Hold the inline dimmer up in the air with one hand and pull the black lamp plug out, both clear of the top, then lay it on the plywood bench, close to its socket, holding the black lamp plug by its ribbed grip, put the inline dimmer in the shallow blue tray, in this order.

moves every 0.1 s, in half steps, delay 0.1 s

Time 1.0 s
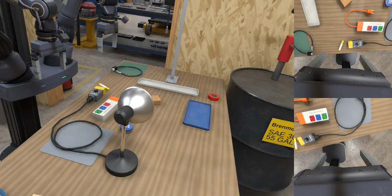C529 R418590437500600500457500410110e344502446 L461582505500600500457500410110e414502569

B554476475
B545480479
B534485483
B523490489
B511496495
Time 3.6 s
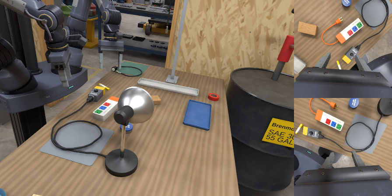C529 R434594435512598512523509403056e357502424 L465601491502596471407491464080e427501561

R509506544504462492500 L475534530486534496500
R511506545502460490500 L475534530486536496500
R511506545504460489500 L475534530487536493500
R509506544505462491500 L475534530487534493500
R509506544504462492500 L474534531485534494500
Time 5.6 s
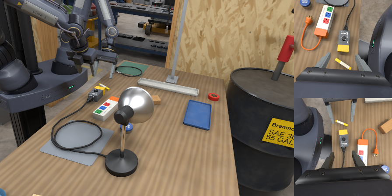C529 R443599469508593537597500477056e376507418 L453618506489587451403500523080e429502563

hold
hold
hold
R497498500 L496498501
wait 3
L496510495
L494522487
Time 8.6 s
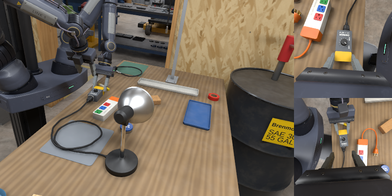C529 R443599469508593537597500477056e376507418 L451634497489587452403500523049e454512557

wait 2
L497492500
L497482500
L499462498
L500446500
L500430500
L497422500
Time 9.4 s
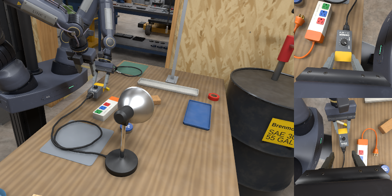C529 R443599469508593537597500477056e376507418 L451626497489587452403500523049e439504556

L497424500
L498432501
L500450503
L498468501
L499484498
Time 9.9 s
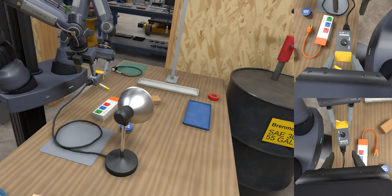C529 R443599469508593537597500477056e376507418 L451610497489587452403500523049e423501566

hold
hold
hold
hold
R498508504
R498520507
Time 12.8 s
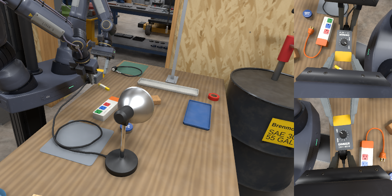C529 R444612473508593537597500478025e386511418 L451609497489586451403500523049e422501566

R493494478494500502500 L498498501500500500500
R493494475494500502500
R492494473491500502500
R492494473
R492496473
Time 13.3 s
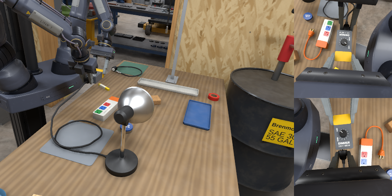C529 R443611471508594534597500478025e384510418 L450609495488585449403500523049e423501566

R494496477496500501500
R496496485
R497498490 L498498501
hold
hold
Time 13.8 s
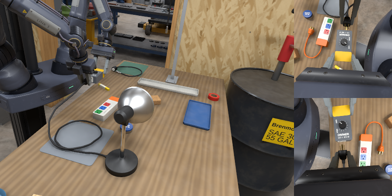C529 R442610466507594532597500478025e382509417 L451609497489587451403500523049e422501566

hold
hold
R499506498
R498518497
R498538491504500499500
R497554487506502498500
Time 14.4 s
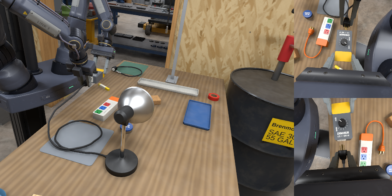C529 R442614466507594533598500478025e384511416 L451609497489587451403500523049e422501566

R498570484506502498500
R498576488504500499500
R498572491
R498562494502500499500
R499546498
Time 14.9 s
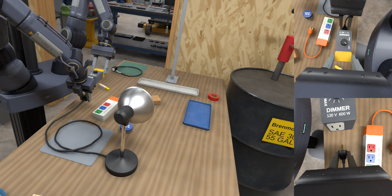C529 R442631463508593537597501477025e393518411 L451609497489587451403500523049e422501566

R498532501
R498518501
R497510500
hold
hold
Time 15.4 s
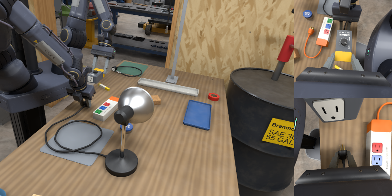C529 R442638463508593537597500477025e399522410 L451609497489587451403500523049e422501566

hold
R500498500500500500527
hold
hold
hold
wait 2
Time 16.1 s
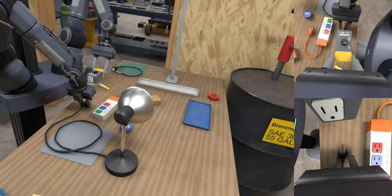C529 R442637463508593537597500477045e399522410 L451609497489587451403500523049e422501566

hold
hold
R496494498
R495482494
R494462487
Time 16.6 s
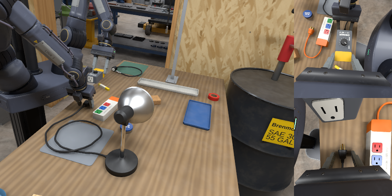C529 R442637462508593537597500477052e397522410 L451609497489587451403500523049e422501566

R494436477
R491422469
R491414466
R492428473
R495448481
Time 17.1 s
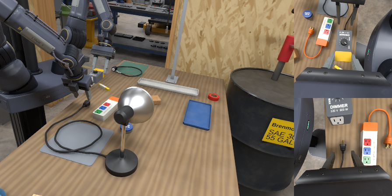C529 R441619456509593537597500477052e380514409 L451609497488586451403500523049e422501566

R496472488
hold
R497496500
hold
hold
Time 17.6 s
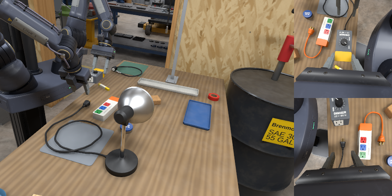C529 R440614454508593537597500477052e377512409 L451609497489587451403500523049e422501566

R498500501 L509498498500496500500
L523500497500492500500
L548502493500484500500
L571504489500474500500
L588506486500468500500
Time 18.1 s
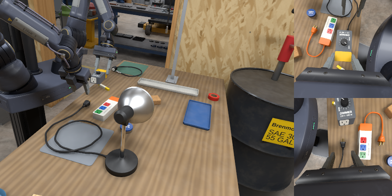C529 R440614454508593537597500477052e377512409 L458610496492587451401500515049e427501562

L600506484499464498500
L606506485499462498500
L608506485499460498500
L607506483499460498500
L606506485499462498500
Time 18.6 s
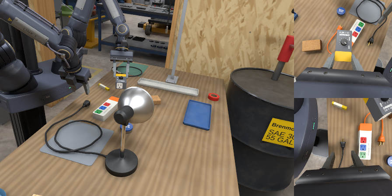C529 R440614454508593537597500477052e377512409 L484612492509587451402500482049e440503553

L606506485500462500500e543514448
L608506485500462500500e542516441
L607506486499462498500
L605506488499462498500
L605504488499460498500
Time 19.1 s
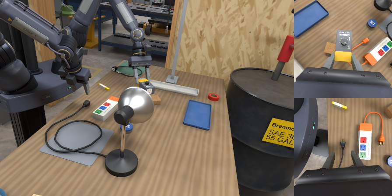C529 R440614454508593537597500477052e377512409 L512614488524587456413499451049e451508539

L604504486500462497500
L607506486500460497500
L604506486500462500500
L602504487500462500500
L605504488499462498500
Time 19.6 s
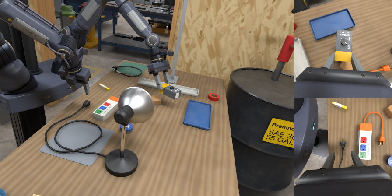C529 R440614454508593537597500477052e377512409 L539617485537587467435500424049e460518521

L604506489500462497500
L602506490500462497500e536578423
L594504489499466498500e534582434
L579502490499470498500e534578453
L557502495499478498500
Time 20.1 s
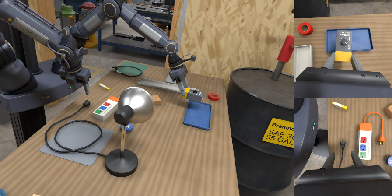C529 R440614454508593537597500477052e377512409 L565619482546587481462500407049e469537504

L534500498500486497500
L514498502
hold
hold
hold
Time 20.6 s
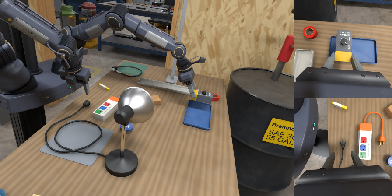C529 R440614454508593537597500477052e377512409 L572619481548586485470500405049e471541502

L500496500500500500500
hold
L498498501
hold
hold
L497504500
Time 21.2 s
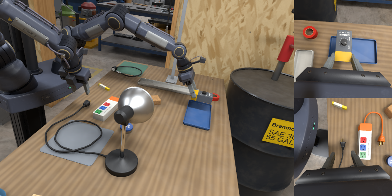C529 R440614454508593537597500477052e377512409 L572619481548587485470500405049e471542502

L499514498500500500500
L499528498
L500538497501502502500
L500544497
L500540497500500503500
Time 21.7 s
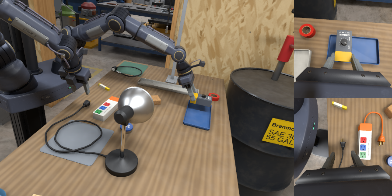C529 R440614454508593537597500477052e377512409 L572626480547587486470501405049e473546501

L497532500
L498522501500500500500
L497512500
L497506500
hold
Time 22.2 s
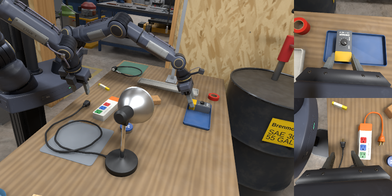C529 R440614454508593537597500477052e377512409 L572633480546588486470500405049e474550501

hold
L498498501
hold
L498498501500500500519
hold
hold
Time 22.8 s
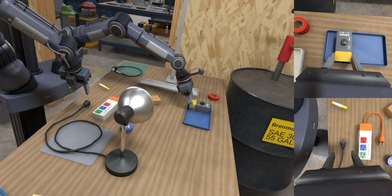C529 R440614454508593537597500477052e377512409 L572633480546587485470500405058e474550501

hold
hold
L493488503
L485474507
L473450508
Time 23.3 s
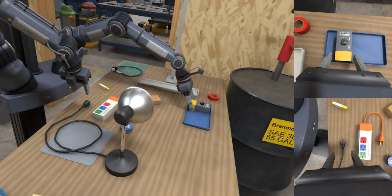C529 R440614454508593537597500477052e377512409 L571631480546587485470500405068e473547501

L463432512
L457418514
L457422514
L468440511
L478462507e479476499
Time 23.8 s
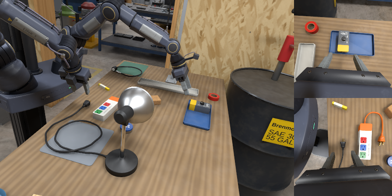C529 R440614454508593537597500477052e377512409 L562613483547587485470500405068e464530504

L489484506
L496492501
hold
hold
hold
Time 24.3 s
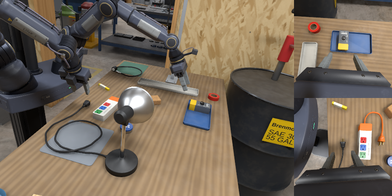C529 R440614454508593537597500477052e377512409 L561611484546588486470500405068e462529503

hold
hold
hold
hold
hold
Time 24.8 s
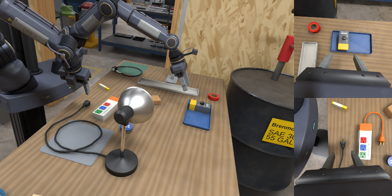C529 R440614454508593537597500477052e377512409 L561611484546588486470500405068e462529503

done
